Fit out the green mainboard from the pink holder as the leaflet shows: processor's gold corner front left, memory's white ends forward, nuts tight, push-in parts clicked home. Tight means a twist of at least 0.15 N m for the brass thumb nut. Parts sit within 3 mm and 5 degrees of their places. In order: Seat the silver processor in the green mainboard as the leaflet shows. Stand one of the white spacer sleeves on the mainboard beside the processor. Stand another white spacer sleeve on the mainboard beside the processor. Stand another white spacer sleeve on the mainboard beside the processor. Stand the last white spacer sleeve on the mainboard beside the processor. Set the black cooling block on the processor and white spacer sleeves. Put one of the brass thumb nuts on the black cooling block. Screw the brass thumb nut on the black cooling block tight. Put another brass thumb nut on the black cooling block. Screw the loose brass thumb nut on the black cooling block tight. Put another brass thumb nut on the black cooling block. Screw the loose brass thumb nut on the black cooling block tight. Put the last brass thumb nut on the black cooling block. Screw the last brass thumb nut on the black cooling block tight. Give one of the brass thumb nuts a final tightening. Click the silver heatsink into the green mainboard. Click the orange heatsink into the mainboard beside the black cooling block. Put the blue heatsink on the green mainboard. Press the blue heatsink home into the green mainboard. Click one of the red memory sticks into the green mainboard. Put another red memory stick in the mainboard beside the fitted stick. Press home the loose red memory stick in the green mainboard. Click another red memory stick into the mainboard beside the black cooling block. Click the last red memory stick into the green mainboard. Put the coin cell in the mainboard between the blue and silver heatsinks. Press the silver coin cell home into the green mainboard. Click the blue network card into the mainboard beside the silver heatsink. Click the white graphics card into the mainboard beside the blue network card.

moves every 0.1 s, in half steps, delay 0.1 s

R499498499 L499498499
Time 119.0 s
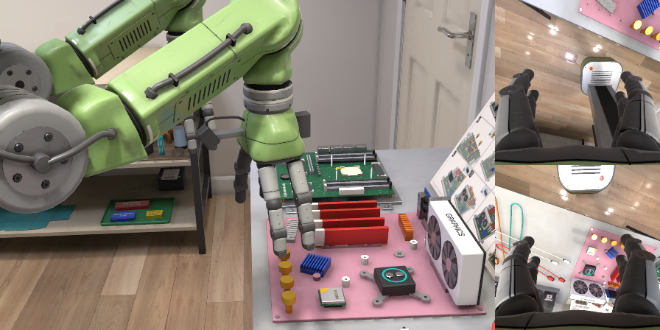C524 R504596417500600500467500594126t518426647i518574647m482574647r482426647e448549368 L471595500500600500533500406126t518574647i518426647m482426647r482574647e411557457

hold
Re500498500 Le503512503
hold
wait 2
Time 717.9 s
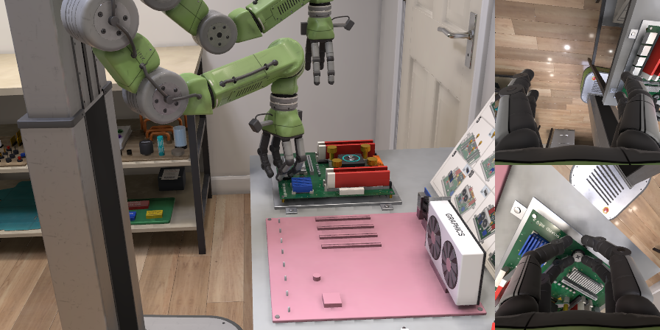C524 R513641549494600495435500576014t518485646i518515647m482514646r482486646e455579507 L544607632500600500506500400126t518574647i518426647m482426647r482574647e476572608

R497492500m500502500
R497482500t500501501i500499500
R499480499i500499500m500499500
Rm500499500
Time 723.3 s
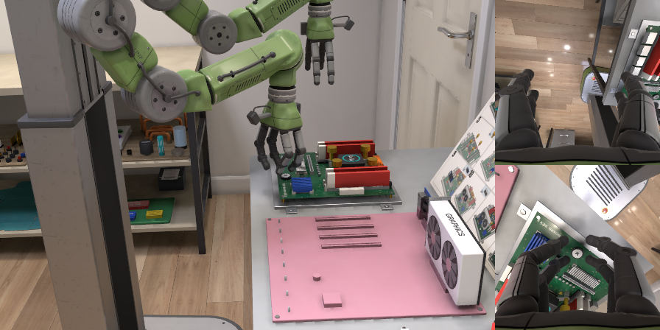C524 R512636549494600495435500576025t518480646i518520647m482520647r482480647e454579506 L544607632500600500506500400126t518574647i518426647m482426647r482574647e476572608

R509466492500498500500
R529458476500492500500
R553460457501484499500
R573470441501476499500
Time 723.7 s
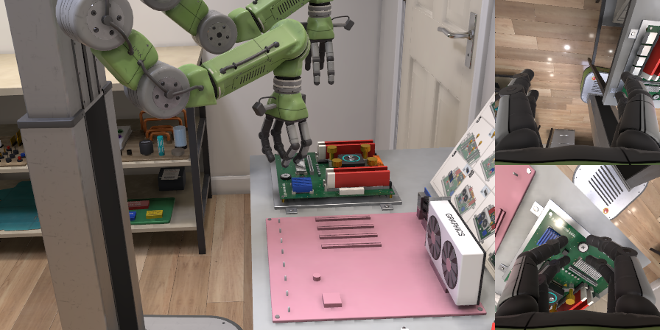C524 R517630545494600495433500574027t518479646i518521647m482520647r482480647e455577507 L544607632500600500506500400126t518574647i518426647m482426647r482574647e476572608

R585482433501470499500
R592488429500466497500
R591490427502464496500
R589490429502462496500
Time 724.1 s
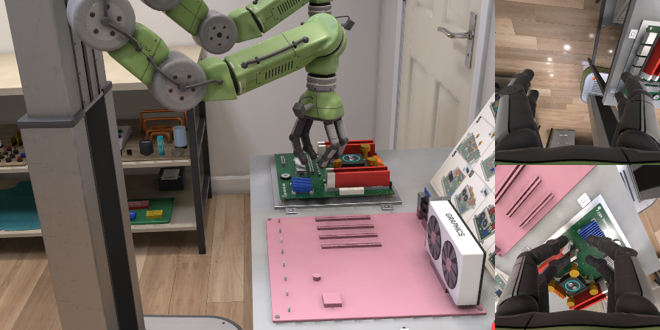C524 R535626532496600495418499557027t518479646i518521647m482520647r482480647e464574508 L544607632500600500506500400126t518574647i518426647m482426647r482574647e476572608

R589490429502462496500
R591490427503460497500
R591490427503460497500
R592492429503462497500
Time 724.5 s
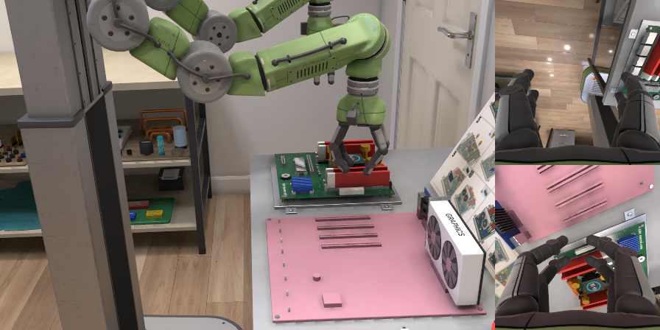C524 R553624517498600497405499533027t518479646i518521647m482520647r482480647e477570506 L544607632500600500506500400126t518574647i518426647m482426647r482574647e476572608

R592490429504464496500
R588490430502468496500
R582492436502472496500
R567500446502478496500
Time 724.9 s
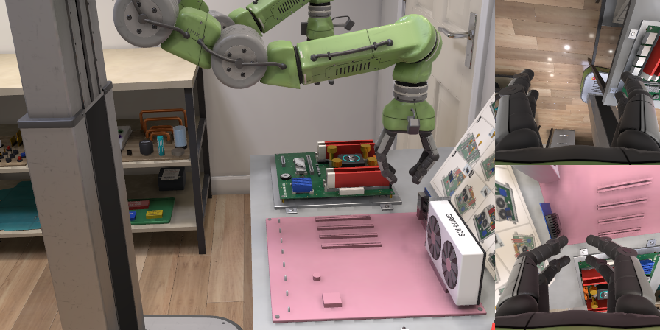C524 R572623502499600499400499509027t518479646i518521647m482520647r482480647e493563502 L544607632500600500506500400126t518574647i518426647m482426647r482574647e476572608

R551510461500486497500
R526520478500492497500
R509522492
hold
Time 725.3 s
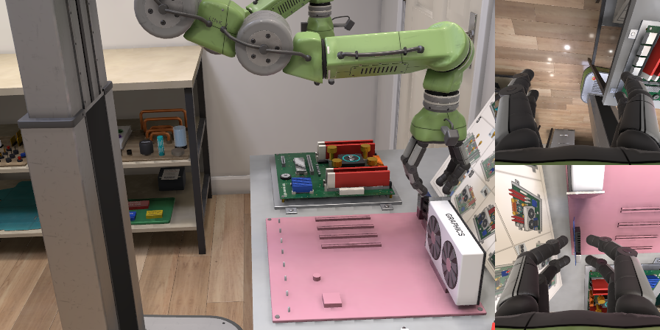C524 R581626495499600500400499499027t518479646i518521647m482520647r482480647e504556498 L544607632500600500506500400126t518574647i518426647m482426647r482574647e476572608

R499502501
hold
hold
R499500501
hold
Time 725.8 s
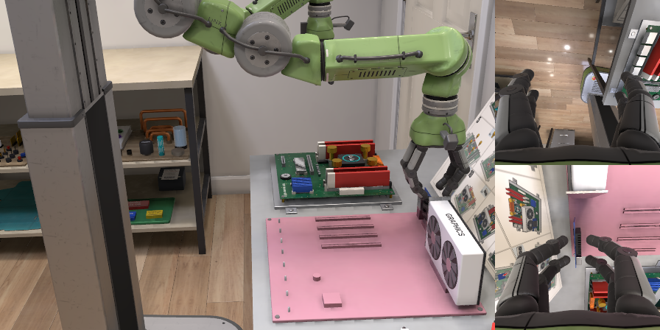C524 R581627495500600500400500499027t518479646i518521647m482520647r482480647e504557498 L544607632500600500506500400126t518574647i518426647m482426647r482574647e476572608

hold
hold
R497518500
R497536500501502501500
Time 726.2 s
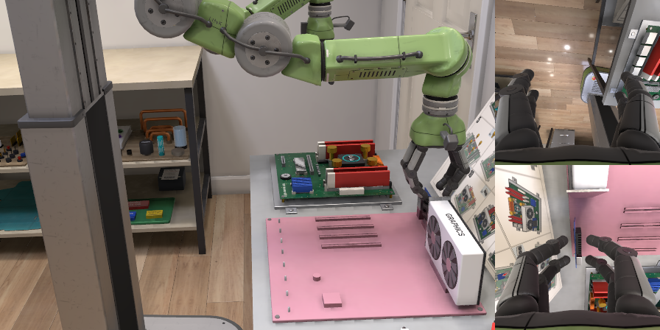C524 R582627495500600500400500499027t518479646i518521647m482520647r482480647e504557498 L544607632500600500506500400126t518574647i518426647m482426647r482574647e476572608

R497540500
R497528500
R497516500
R497504500
